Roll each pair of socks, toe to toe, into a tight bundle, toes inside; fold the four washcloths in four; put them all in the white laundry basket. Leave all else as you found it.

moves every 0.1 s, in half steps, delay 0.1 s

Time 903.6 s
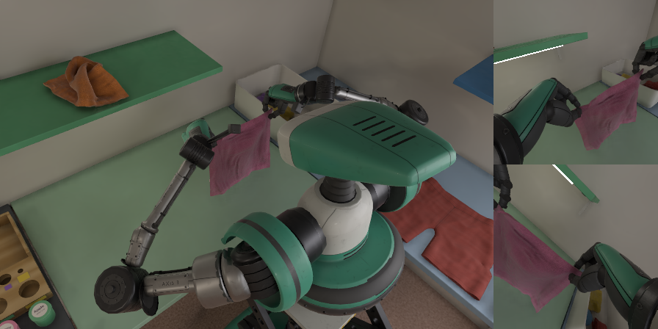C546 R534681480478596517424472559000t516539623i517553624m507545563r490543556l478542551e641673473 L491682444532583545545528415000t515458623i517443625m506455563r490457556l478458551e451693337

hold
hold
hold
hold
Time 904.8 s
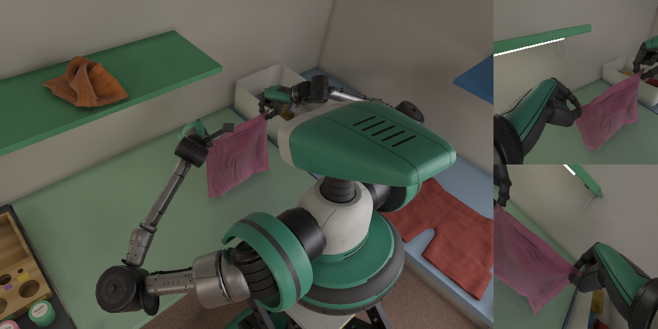C546 R531686484481597515423476559000t516539623i517553624m507545563r490543556l478542551e639675474 L488686447534584543546525415000t515458623i517443625m506455563r490457556l478458551e452694338

R481518526499500499500 L479520525
R479516528499500499500 L478516526499500499500
R478516529499500499500 L476516527497500497500
R476516527499500499500 L476516527
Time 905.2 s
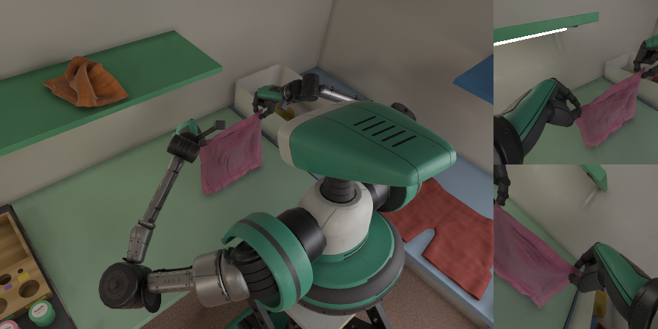C546 R527690489483598513423478560000t516539623i517553624m507545563r490543556l478542551e635678475 L483690452535584540546522414000t515458623i517443625m506455563r490457556l478458551e452696340

R476518527499500499500 L478518526497500500500
R478520526 L478520526
R479522525 L478522526
R479526525 L479526525
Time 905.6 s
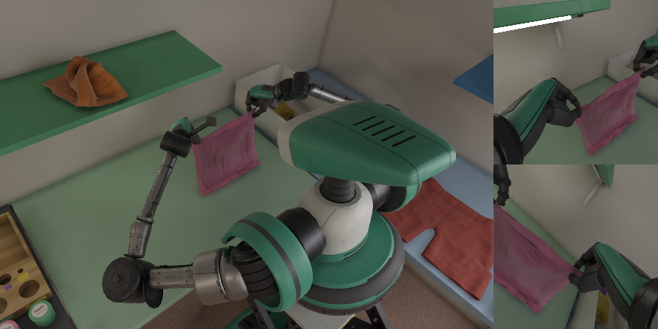C546 R522695495484598512422480560000t516539623i517553624m507545563r490543556l478542551e630682477 L478694458536585539546520413000t515458623i517443625m506455563r490457556l478458551e453697344

R479526525 L481528523
R481526523 L479526525
R481526523 L479526525
R479526525 L482528525
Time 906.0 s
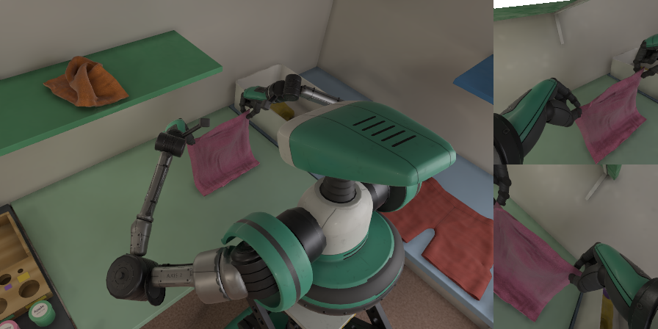C546 R517700501484598512422480560000t516539623i517553624m507545563r490543556l478542551e626685477 L473700463536585539546520413000t515458623i517443625m506455563r490457556l478458551e454699346

R481528523 L482528525
R481528523e489506502 L481528523
R482528522501502501500 L481528521503500500500
R482528522 L482528519e504504504
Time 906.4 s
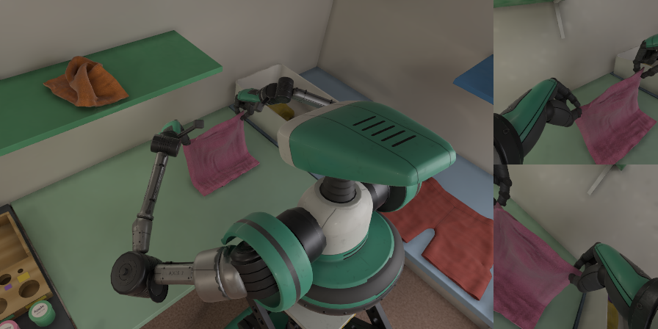C546 R513707506484598512422479560000t516539623i517553624m507545563r490543556l478542551e622687478 L469707469536585539546520413000t515458623i517443625m506455563r490457556l478458551e455701349

R484528521503500503500 L484528521503498500500e503504506
R482528519 L484528521504498502500
R484530521 L484530521
R484528521501500504500 L484528521501500501500
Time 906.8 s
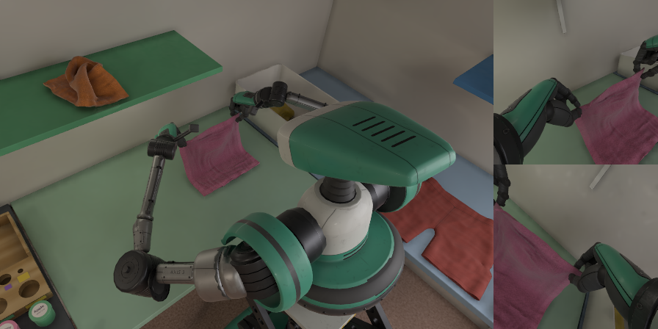C546 R509713510483598514423478560000t516539623i517553624m507545563r490543556l478542551e620690478 L465713473535584541546523414000t515458623i517443625m506455563r490457556l478458551e456702351

R485528519 L484528518501500501500
R491516511 L490516512
R497504503
L500498500501500501500
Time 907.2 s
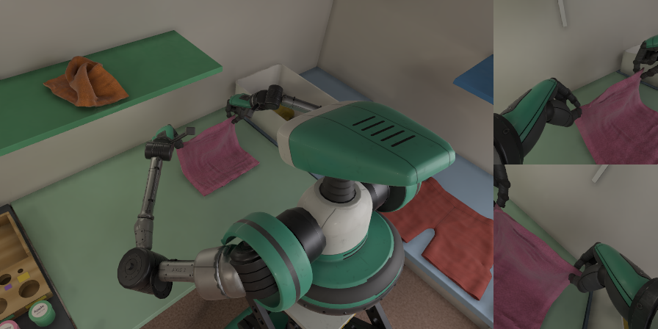C546 R506718514481597514423476559000t516539623i517553624m507545563r490543556l478542551e617692477 L462718477535584541546523414000t515458623i517443625m506455563r490457556l478458551e458703353

hold
R500500500
hold
hold
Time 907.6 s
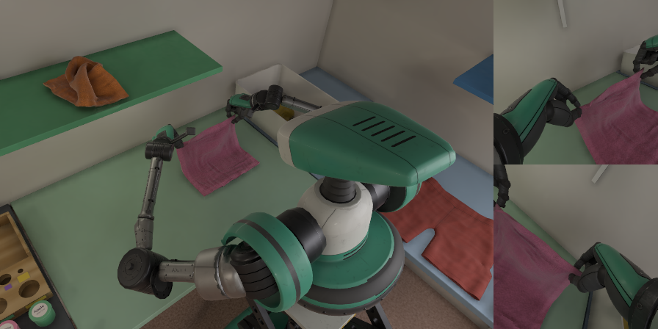C546 R506718514481597514423476559000t516539623i517553624m507545563r490543556l478542551e617692477 L462718477534584542546524414000t515458623i517443625m506455563r490457556l478458551e458704353

hold
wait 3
R510502490507500507500 L509502489508498506500
R519504482514502515500 L516506479517498512500
R525506477515502519500 L524508473521498513500
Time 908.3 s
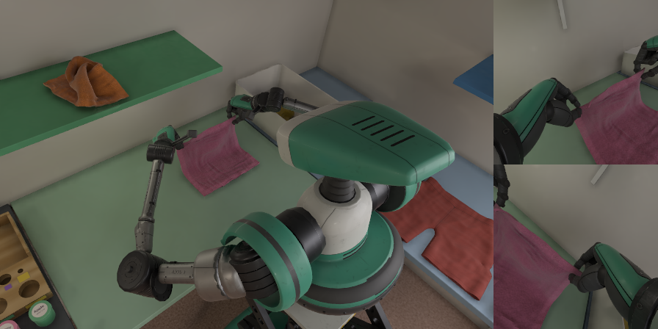C546 R508718513478596517424472559000t516539623i517553624m507545563r490543556l478542551e619692477 L463718475531584545545529416000t515458623i517443625m506455563r490457556l478458551e458704351

R525508474515500519500 L525508474521498513500
R524516475514500517500 L525514474518498511500
R524518475512500516500 L524518475517498509500
R525520477511500515500 L524520475515496510500
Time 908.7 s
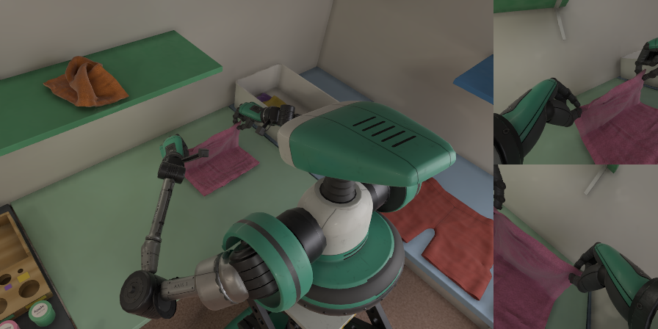C546 R512720508465590527429456555000t516539623i517553624m507545563r490543556l478542551e630694473 L468720470523579557543544421000t515458622i517443625m506455563r490457556l478458551e460710342

R525522477511500515500 L525522474517496512500
R524524475511500515500 L525522474517498512500
R524526475512500513500 L524522475515498510500
R521524478511500512500 L521524478511498509500
